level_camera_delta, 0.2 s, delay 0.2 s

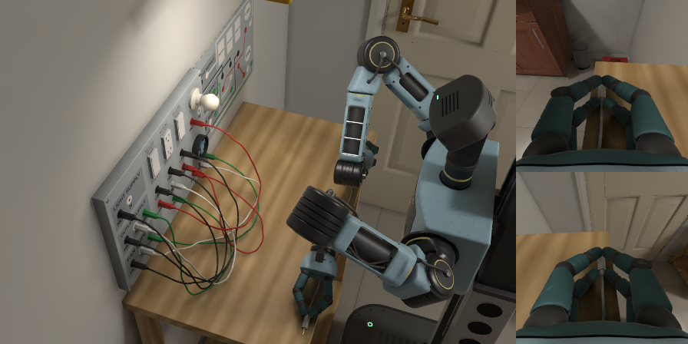R 313 1141 1216, 34 41 85, 93 1 -38, 0, tips 19 -6 132, 19 7 132, -19 11 132, -19 -12 133. L 119 1141 682, -27 41 -87, -96 -1 29, 0, tips 19 7 131, 19 -7 131, -19 -11 131, -19 10 132. Base. Camera 1169, 0 71 70, 100 0 0

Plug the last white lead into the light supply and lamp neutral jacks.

R499495501499500500500t500505498i500493497m500491496r500511496 L500493501500500499500t500496498i500505497m500507498r500491497 B500500500
